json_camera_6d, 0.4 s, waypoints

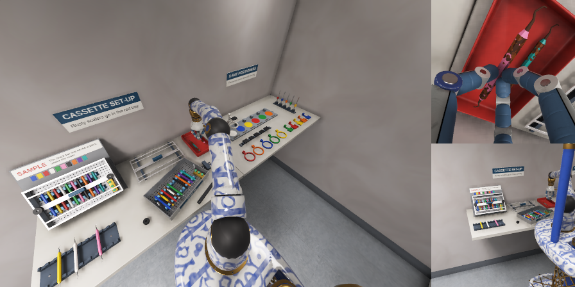R -114 -41 981, 0 70 71, -79 44 -43, 4, tips 0 -15 146, 5 4 145, -7 4 146. Base. Camera 733, 0 -71 -71
{"arm": {"position": [-0.114, -0.041, 0.981], "rotation": [0.614, 0.561, -0.556, -0.789, 0.437, -0.432], "gripper": 0.004, "thumb": [0.000, -0.015, 0.146], "index": [0.005, 0.004, 0.145], "middle": [-0.007, 0.004, 0.146]}, "base": [0.000, 0.000, 0.000]}

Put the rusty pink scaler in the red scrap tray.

{"arm": {"position": [-0.115, -0.014, 1.007], "rotation": [0.614, 0.561, -0.555, -0.790, 0.436, -0.431], "gripper": 0.000, "thumb": [0.000, -0.011, 0.144], "index": [0.001, 0.001, 0.142], "middle": [-0.001, 0.000, 0.142]}, "base": [0.000, 0.000, 0.000]}
